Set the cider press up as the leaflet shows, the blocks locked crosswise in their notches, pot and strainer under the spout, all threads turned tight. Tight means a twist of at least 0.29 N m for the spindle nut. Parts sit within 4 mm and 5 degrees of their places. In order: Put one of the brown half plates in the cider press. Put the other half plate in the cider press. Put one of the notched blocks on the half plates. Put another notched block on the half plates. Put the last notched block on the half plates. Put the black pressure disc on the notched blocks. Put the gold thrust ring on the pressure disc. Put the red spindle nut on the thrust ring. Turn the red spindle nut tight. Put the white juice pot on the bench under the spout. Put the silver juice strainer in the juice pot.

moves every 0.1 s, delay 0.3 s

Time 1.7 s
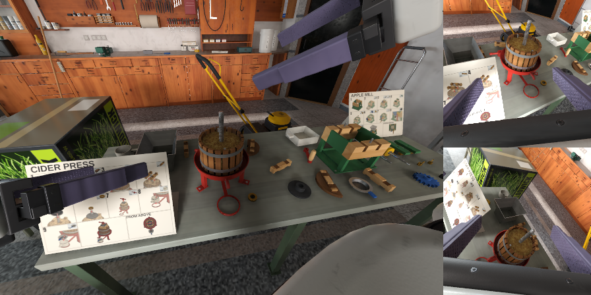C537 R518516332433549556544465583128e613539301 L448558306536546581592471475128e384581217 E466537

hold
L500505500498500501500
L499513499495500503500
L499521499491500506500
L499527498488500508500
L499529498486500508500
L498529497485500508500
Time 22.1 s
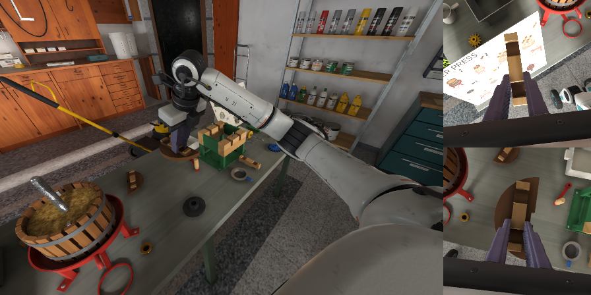C537 R461586361473594520559499581023e543560334 L366569214486593533592500539023e405532128 E466537

B520500519
L499501501 B533501536
R497501500 B544502550
R497501500 B552503560
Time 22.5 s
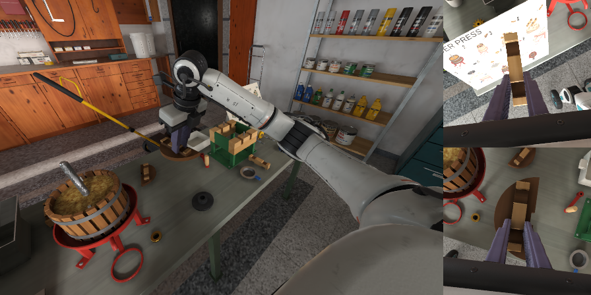C536 R461586361472594521559500581023e544560334 L366568214486593533592500539023e405532129 E466537

L499500500 B557503567
R499500500 B559504569
B558504567
B553503561
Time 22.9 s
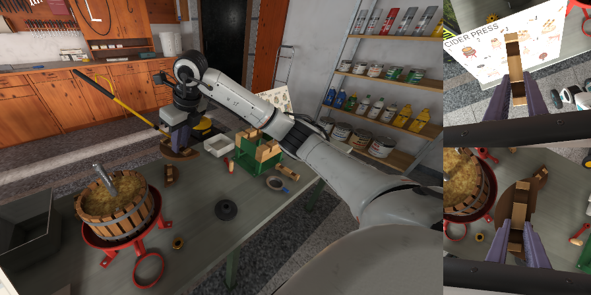C537 R461586361472594520559500581023e544560334 L366569214486593533592500539023e405532128 E466537

B545502552
B534502540
B522501526
R502498499 L501499499 B509500511
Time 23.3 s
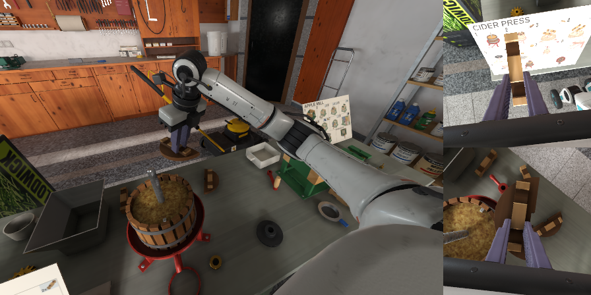C537 R461586361473594520559500581023e544560333 L366569214486593533592500539023e406532128 E466537

L502499500
L502499500
R501499500
hold
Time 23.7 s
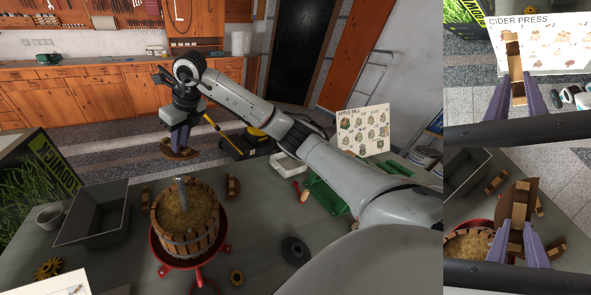C537 R462586361473594520559500581023e544560333 L366569214486593533592500539023e406532128 E466537

R500500500
hold
hold
hold
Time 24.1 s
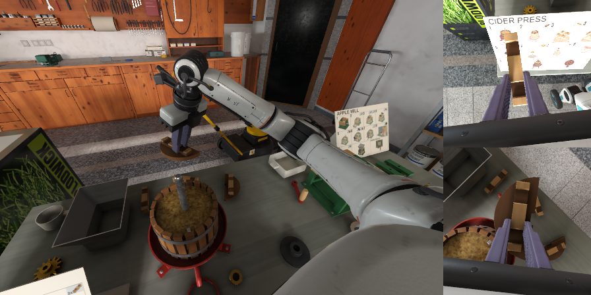C537 R462586361472594520559500581023e544560333 L366569214486593533592500539023e405532128 E466537

R495498489500503500500e499494501
R489497478500507500500e496489502
R480497468500510500500e487483502
R473497462500513500500e477480500
R471499459500514500500e469479497
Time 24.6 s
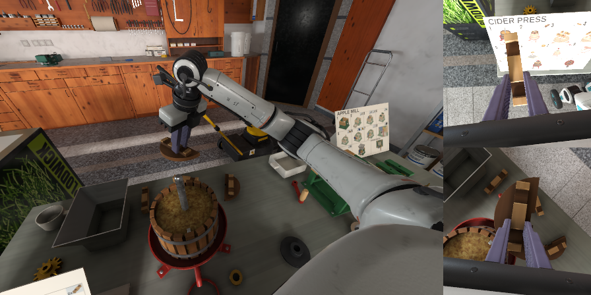C537 R461586359473594521561500579023e544559334 L366569214486593533592500539023e405532128 E466537

R473502458499514501500e468482495
R480505455499515501500e474481495
R489507453500515501500e477476494 Le500501500
R504507455500514500500e488474496
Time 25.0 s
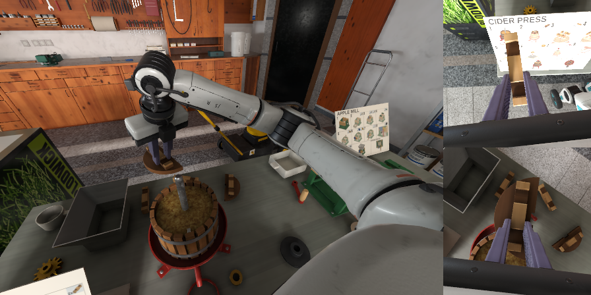C537 R450586343478594526574499567023e534551334 L366569214486593533592500539023e405532128 E466537

R519509460499513500500e497479498
R531514472499513500500e509487502
R536520483499512500500
R530523493499509500500
